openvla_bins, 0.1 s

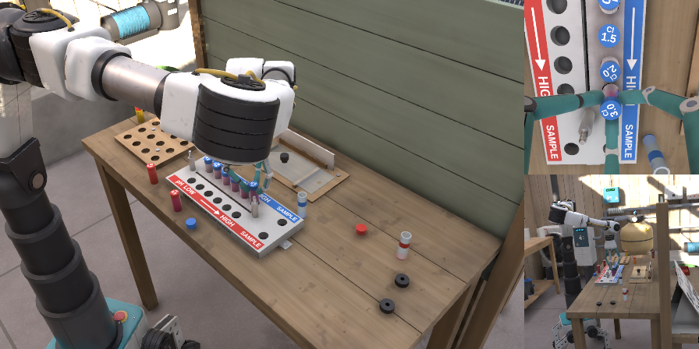R -20 31 1126, 5 77 64, 97 -18 14, 17, tips 0 -15 199, 12 7 199, -13 8 199. Base. Camera 814, -4 -77 -64

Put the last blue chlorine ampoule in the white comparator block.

128 131 131 128 128 128 3 128 128 128 128 128 128 128 128 128 128 128 128
